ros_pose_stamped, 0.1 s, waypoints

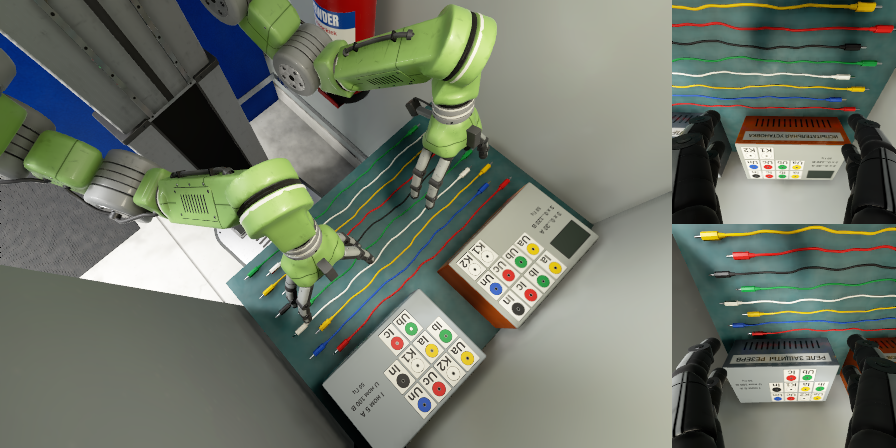R 464 -69 183, 31 -4 -95, 12 99 0, 126, tips 18 -74 147, 18 74 147, -18 74 147, -18 -74 147. L 501 230 182, 30 -4 -95, 12 99 0, 126, tips 18 74 147, 18 -74 147, -18 -74 147, -18 74 147. Base. Camera 542 -99 746, -24 19 -95, 76 65 -6
right_pose: {position: {x: 0.4638, y: -0.0689, z: 0.1835}, orientation: {x: 0.060, y: 0.986, z: -0.010, w: 0.156}}
right_gripper: {position: 0.1261}
right_thumb: {thumb_x: 0.0184, thumb_y: -0.0738, thumb_z: 0.1467}
right_index: {index_x: 0.0184, index_y: 0.0736, index_z: 0.1467}
right_middle: {middle_x: -0.0184, middle_y: 0.0736, middle_z: 0.1467}
right_ring: {ring_x: -0.0184, ring_y: -0.0737, ring_z: 0.1467}
left_pose: {position: {x: 0.5013, y: 0.2298, z: 0.1819}, orientation: {x: 0.059, y: 0.986, z: -0.009, w: 0.154}}
left_gripper: {position: 0.1261}
left_thumb: {thumb_x: 0.0184, thumb_y: 0.0740, thumb_z: 0.1466}
left_index: {index_x: 0.0184, index_y: -0.0741, index_z: 0.1465}
left_middle: {middle_x: -0.0184, middle_y: -0.0741, middle_z: 0.1465}
left_ring: {ring_x: -0.0184, ring_y: 0.0741, ring_z: 0.1465}
base: {forward: 0.0000, left: 0.0000, turn_left: 0.000}

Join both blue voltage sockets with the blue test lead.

right_pose: {position: {x: 0.4646, y: -0.0705, z: 0.1810}, orientation: {x: 0.042, y: 0.987, z: -0.012, w: 0.152}}
right_thumb: {thumb_x: 0.0184, thumb_y: -0.0708, thumb_z: 0.1467}
right_index: {index_x: 0.0184, index_y: 0.0716, index_z: 0.1467}
right_middle: {middle_x: -0.0184, middle_y: 0.0716, middle_z: 0.1467}
right_ring: {ring_x: -0.0184, ring_y: -0.0716, ring_z: 0.1467}
left_pose: {position: {x: 0.5028, y: 0.2331, z: 0.1812}, orientation: {x: 0.077, y: 0.986, z: -0.008, w: 0.148}}
left_thumb: {thumb_x: 0.0184, thumb_y: 0.0710, thumb_z: 0.1466}
left_index: {index_x: 0.0184, index_y: -0.0701, index_z: 0.1465}
left_middle: {middle_x: -0.0184, middle_y: -0.0701, middle_z: 0.1465}
left_ring: {ring_x: -0.0184, ring_y: 0.0701, ring_z: 0.1465}
base: {forward: 0.0006, left: 0.0002, turn_left: 0.000}
